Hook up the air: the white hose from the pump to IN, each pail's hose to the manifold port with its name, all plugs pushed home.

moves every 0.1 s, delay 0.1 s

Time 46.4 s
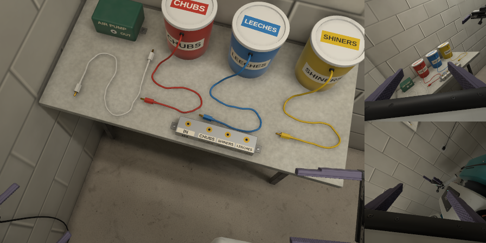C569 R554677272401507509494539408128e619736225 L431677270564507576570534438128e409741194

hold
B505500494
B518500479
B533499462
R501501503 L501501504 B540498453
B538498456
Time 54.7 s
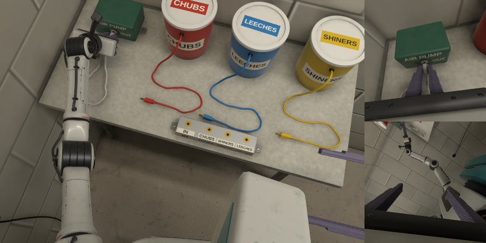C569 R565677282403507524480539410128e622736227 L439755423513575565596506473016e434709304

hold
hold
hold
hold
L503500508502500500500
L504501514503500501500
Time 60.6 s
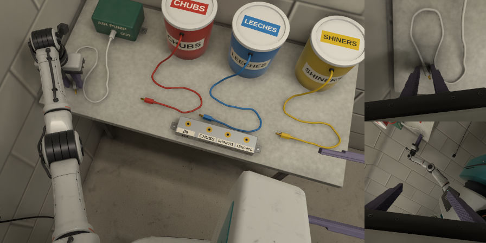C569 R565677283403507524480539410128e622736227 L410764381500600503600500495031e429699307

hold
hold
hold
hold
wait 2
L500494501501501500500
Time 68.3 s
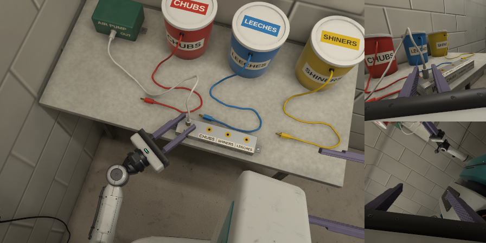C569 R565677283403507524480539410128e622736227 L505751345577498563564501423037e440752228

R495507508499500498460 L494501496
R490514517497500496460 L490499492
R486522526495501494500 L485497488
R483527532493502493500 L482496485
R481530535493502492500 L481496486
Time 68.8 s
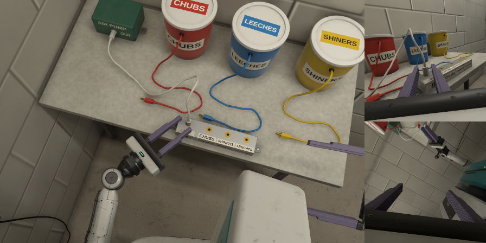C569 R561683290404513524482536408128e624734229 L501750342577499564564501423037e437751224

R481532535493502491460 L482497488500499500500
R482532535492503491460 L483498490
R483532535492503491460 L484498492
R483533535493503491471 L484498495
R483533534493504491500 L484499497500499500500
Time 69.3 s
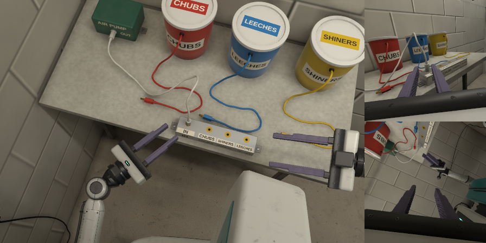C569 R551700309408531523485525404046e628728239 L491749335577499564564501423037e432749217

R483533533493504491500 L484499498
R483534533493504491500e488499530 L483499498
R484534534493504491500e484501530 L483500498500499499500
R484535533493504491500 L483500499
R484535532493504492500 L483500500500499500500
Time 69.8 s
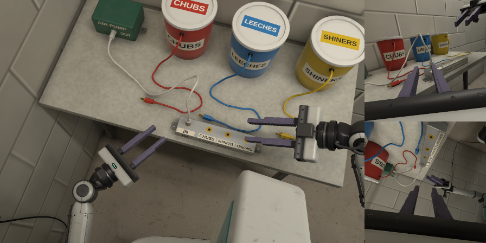C569 R541718327416549522483514403036e623727255 L482748334576499565565501424037e429747214

R485535532493504492500 L483500499
R485535532494504491500 L483500499500499500500
R485536531494505491500 L483500500
R487534527494505492500 L484500500
R489531523495504493500 L487500500
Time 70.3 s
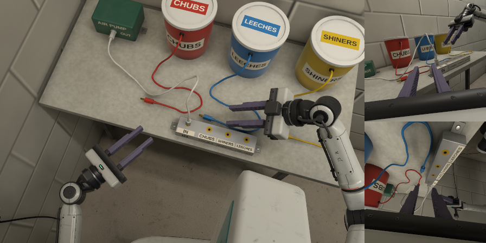C569 R533738344426565520478504403036e613726270 L472748333575499567567501425037e427746214

R491525515496503495500 L490499500500499500500
R493520508498503497500 L492499500
R497511503499502498500
R499504500
hold
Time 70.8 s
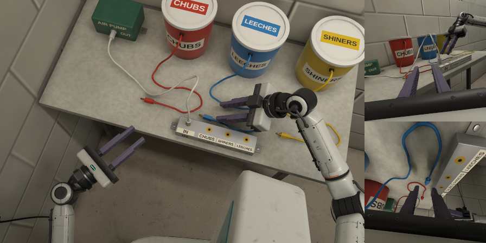C569 R529750351433572519473500404036e606725275 L467748333574499567567501426037e425745213

hold
R494509501500501500500 L500500500
R487519503
R484523504500501500500e486511498
R485522504
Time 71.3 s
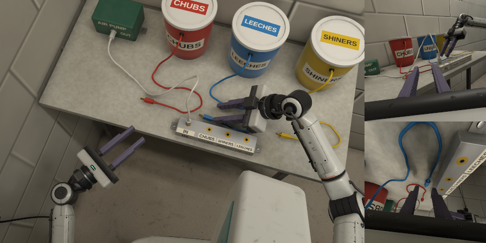C569 R526755352434572519472500404036e604727275 L467748333574499567567501426037e425745213

R487519503501501500500
R491514502
R495507501
hold
hold
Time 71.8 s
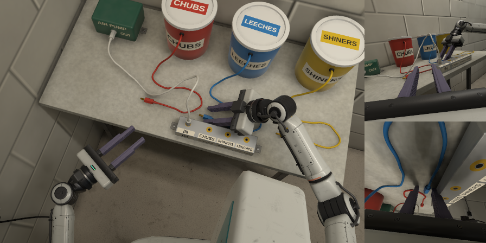C569 R520763353434572520471500404036e599730274 L467748333574499567567501426037e425745213

R500502500500500500464
hold
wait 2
R500502501
hold
hold
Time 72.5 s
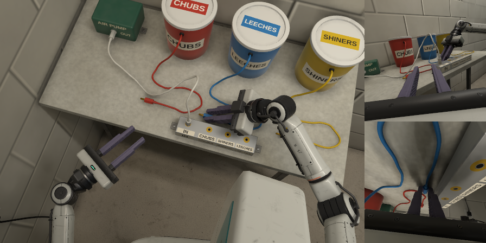C569 R520763353434572520471500404016e599730275 L467748333574499567567501426037e425745213

hold
R500495501501500499500
R500488501503499498500
R501481501506498497500
R502479500509496495500
R505480498512495492500
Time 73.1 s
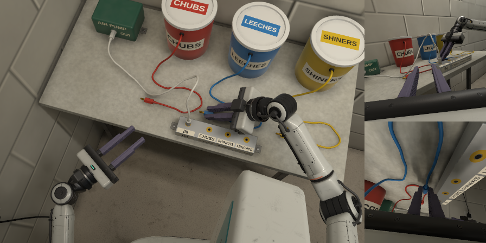C569 R520757354436573524473508404016e600729275 L467748333574499567567501426037e425745213

R508483496513494491500
R509488495513494490500
R509493494513494489500
R509494494512493489500
R509495494512493489500
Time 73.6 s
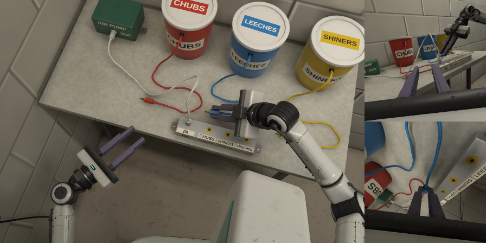C569 R525750351447577536488535407016e607726275 L467748333574499567567501426037e425745213

R509496494511493488500
R509496493511493487500
R509496493510493487500
R509496492509492487500e505496499
R509496492509492486500
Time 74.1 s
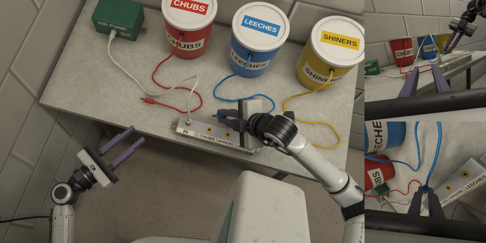C569 R530748347460579546511554417016e612723274 L467748333574499567567501426037e425745213

R509497493509493486500
R509497493509493486500
R509496492508492486500
R509496491507492486500
R509496492507492485500
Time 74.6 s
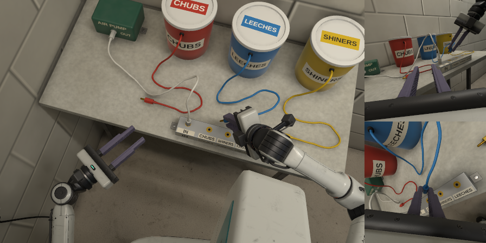C569 R535746343474580554538560430016e615719274 L467748333574499567567501426037e425745213

R509497492507493485500
R510497492506493485500
R510497491505493485500
R509496491505493484500
R509496491505493484500
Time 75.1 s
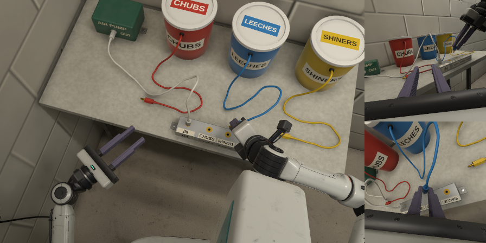C569 R540744338488578561564553444016e616715276 L467748333574499567567501426037e425745213

R509496492504493484500
R510497492504493484500e499488509
R510498491503494483500e499481513
R510498491502494483500e497479514
R509500491501494483500e495479514
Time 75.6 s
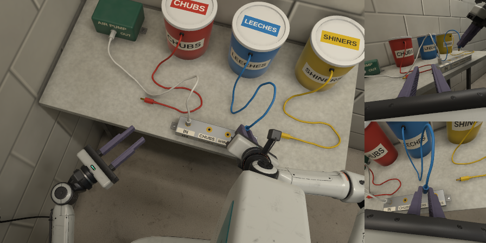C569 R545742333504574567584533458016e616708281 L467748333574499567567501426037e425745213

R507504493501495483500e491479516
R505508496501495483500e487482516
R504510499499496485500e488485514
R502510500499497489500e488485512
R501508500499499494500e492487509
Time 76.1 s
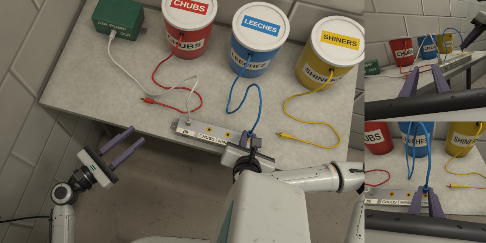C569 R549745331520570569594506466016e611698289 L467748333574499567567501426037e425745213

R500505499e497494504
R500503500500500499500e500497502
L500500500
R499500500500500500500
hold
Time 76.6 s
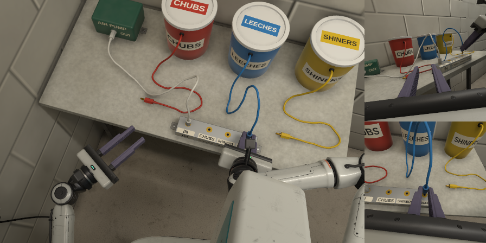C569 R549748331523569569594502467016e608694292 L467748333574499567567501426037e425745213

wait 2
R501503500
R502506500500500501500e502495500
R501507500e502494501
R500507500e499494502
R500509500e499496502
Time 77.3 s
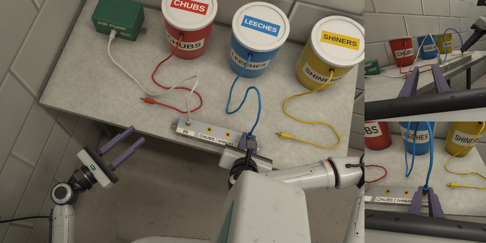C569 R549750331522569569594503467016e608693292 L467748333574499567567501426037e425745213

R500509500e498496502
R500507500
hold
hold
hold
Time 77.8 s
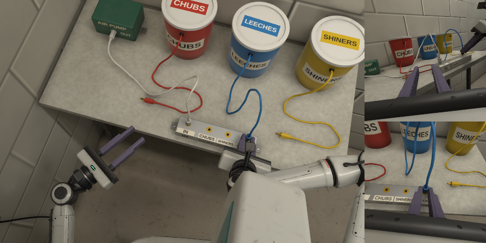C569 R549752331522569569594503467016e607691293 L467748333574499567567501426037e425745213

R500509499498499500500e499497501
R500515498497498501500e499491502
R501518497497496502500
R501521497496495503500
R500520496496494501500
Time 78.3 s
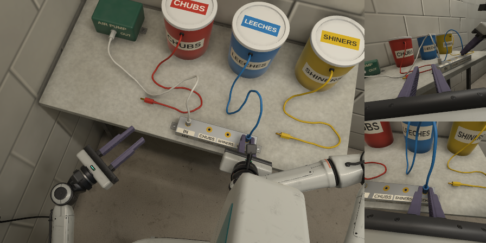C569 R549754331518568571595505471016e608688293 L467748333574499567567501426037e425745213

R500519496496493498500
R499519496493492498500 L500501502500500500500
R500519497491492498500
R500519497490492501500
R501518497491492503500
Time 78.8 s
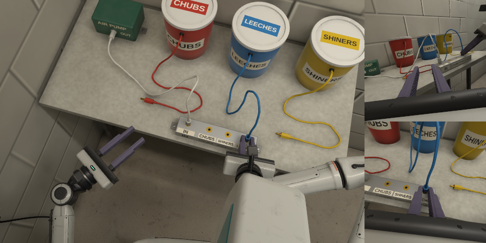C569 R549754331513568572598501481016e611686292 L467748333574498567567501426037e425745213

R501514497494494502500
R501509498498497501500
R501504499499499500500
R501499499
R501498500499500500500
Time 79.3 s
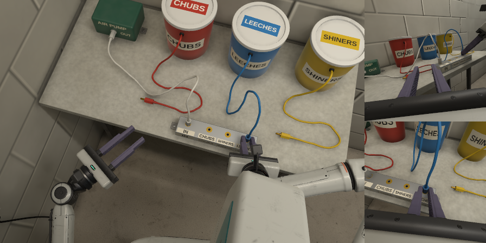C569 R549754331507569572599503487016e615685290 L467748333574499567567501426037e425745213

R501497500500500500500
hold
hold
R501497499501500500520
hold
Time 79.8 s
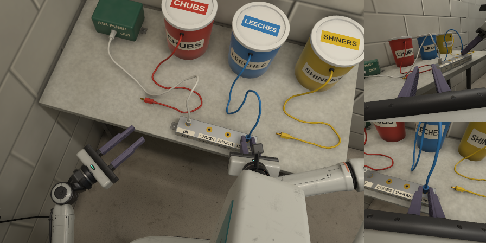C569 R549754331507570571599503488016e616684289 L467748334574499567567501426037e425745213

hold
R500498499
hold
hold
R499499498
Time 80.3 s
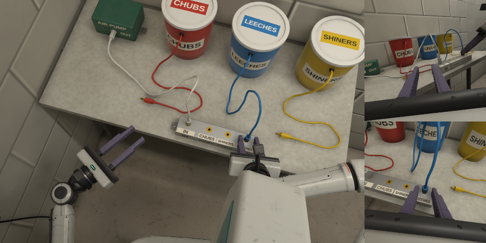C569 R549753331507570572599503488036e616684289 L467748333574499567567501426037e425745213

R499497494499501502500
R498494489498503505500
R498491486497504509500
R497491484496506512500
R497491484495507515500
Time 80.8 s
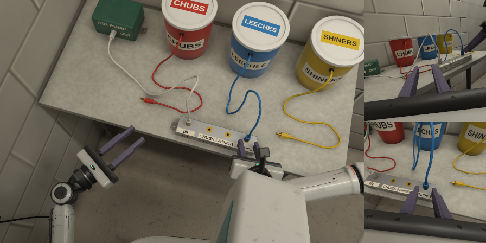C569 R548750325503572569598513483036e618684288 L467748333574499567567501426037e425745213

R498492486495508516500
R501492490494509515500
R504495496493509515500
R508498504493509515500
R511501508493510514500
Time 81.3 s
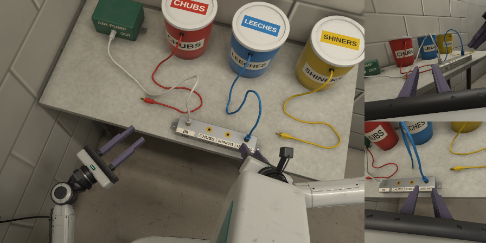C569 R549746320491579561586537465036e628684279 L467748333574499567567501426037e425745213

R512502509493510514500
R512502508492510514500
R514502507492511513500
R514502506492512513500
R515502506493512513500
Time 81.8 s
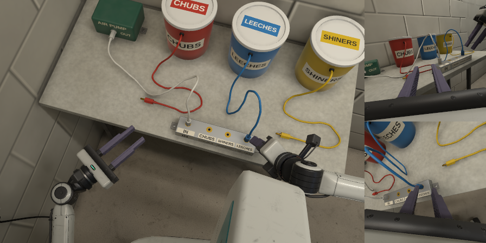C569 R556747325481584552565550442036e638683266 L467748333574499567567501426037e425745213

R516501506493511513500
R516501505492511512500
R516501505492512512500
R516501505492512512500
R517501505492512512500
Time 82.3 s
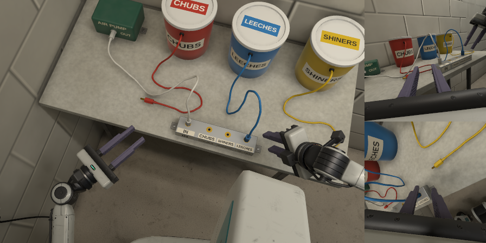C569 R564748328472585544537552423036e644682255 L467748333574499567567501426037e425745213

R517500505492512512500
R518500504491511512500
R518501504491511512500
R518501504491511512500
R518501504491511512500
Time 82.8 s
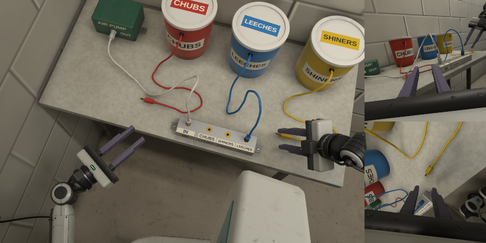C569 R574748330461584538506543410036e647682247 L467748333574499567567501426037e425745213

R519501504490511512500
R519501504489510512500
R519501505489510511500
R519502505489510511500
R516504505488509510500
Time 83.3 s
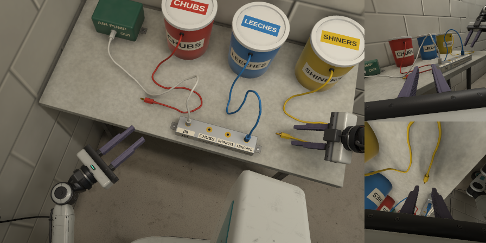C569 R585748333449581530480523405036e648682244 L467748333574499567567501426037e425745213

R512507505488508509500
R506509504490507508500e497502510
R501510501493505506500
R498507500496503503500
hold
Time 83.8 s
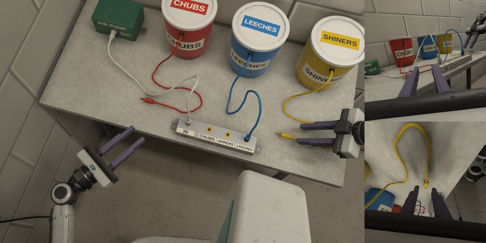C569 R589753334440577523466501406036e647684247 L467748333574499567567501426037e425745213

hold
hold
R495508503
R489516505499500500500
R485520505
R486519505500501500500
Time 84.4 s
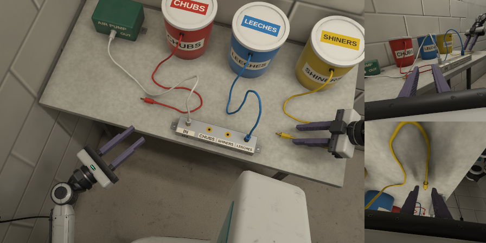C569 R586756335440577522465500406036e646685250 L467748333574499567567501426037e425745213

R489516504
R492511503
R495506502
hold
hold
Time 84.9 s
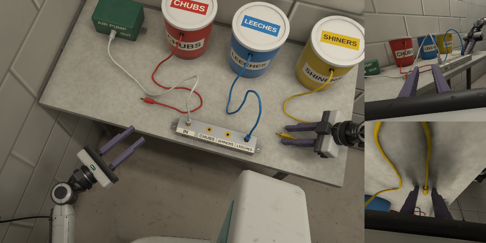C569 R581764337440577522465500406036e644689254 L467748333574499567567501426037e425745213

R500500500500500500464
hold
hold
hold
hold
hold
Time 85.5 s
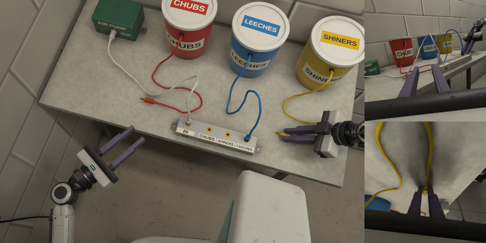C569 R581764337440577523465500406016e644689254 L467748333574499567567501426037e425745213

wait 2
R500492500501499499500
R500484501503498498500
R498478502506497497500
R496475502509496495500
R491477503512495493500
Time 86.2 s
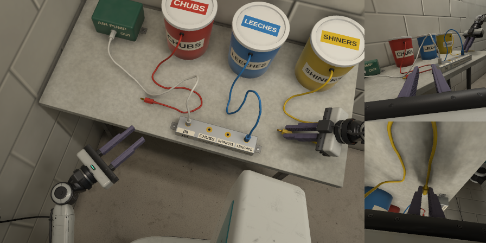C569 R580756338443578526468508406016e645686253 L467748333574499567567501426037e425745213

R487480505513494491500
R485483505513493490500
R484485505513492490500
R484487505512492490500e498493507
R484487505512493489500e497493509
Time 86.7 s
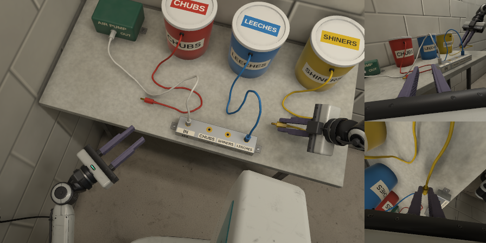C569 R573746340453579538484535408016e645683252 L467748333574499567567501426037e425745213

R484488505512493488500e495494512
R483489505511493488500
R483490505510493487500
R483490505510493487500
R483491504510493486500
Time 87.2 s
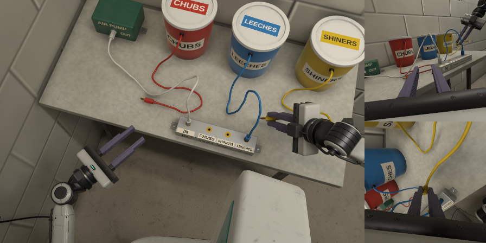C569 R564740343466580550507555417016e643679258 L467748333574499567567501426037e425745213

R483492503509493486500
R482494503508493486500
R482494503508494485500
R482495503508494485500
R482496502507494485500
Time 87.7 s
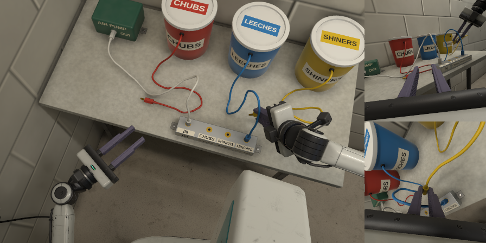C569 R554736345481578559533562429016e635678271 L467748333574499567567501426037e425745213

R482497501506494484500
R482498500506494483500e470491529
R482499498505495483500e469490528
R483500497504495483500e467491526
R483502496503495483500
